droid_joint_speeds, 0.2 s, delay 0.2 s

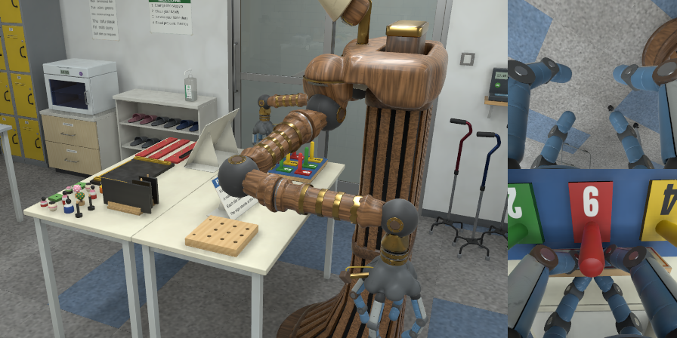R joints 67 70 -89 59 73 -80 -51, 679 -701 843, 0 1 -100, 72 69 1, 17, tips 0 -18 178, 17 -2 178, -2 18 178, -17 3 179. L joints 71 80 92 105 -79 -91 -10, -225 737 996, 0 0 -100, 97 -23 0, 80, tips 0 49 179, 49 0 179, 0 -50 179, -50 0 179. Torso joints 385. Base. Camera -312 1719 1755, 37 -85 -37, -92 -40 1

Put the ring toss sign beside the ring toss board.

[0.00, 0.00, 0.00, 0.00, 0.00, 0.00, 0.00, 0.88, 0.000, -0.011, 0.001, 0.007, -0.002, 0.001, -0.002, 0.010, 0.000, -0.010, 0.002, 0.000, 0.00, 0.00, 0.00, 0.00, 0.00, 0.00, 0.00, 0.59, 0.000, 0.000, 0.000, 0.000, 0.000, 0.000, 0.000, 0.000, 0.000, 0.000, 0.000, 0.000, 0.000, 0.000, 0.000, 0.00]
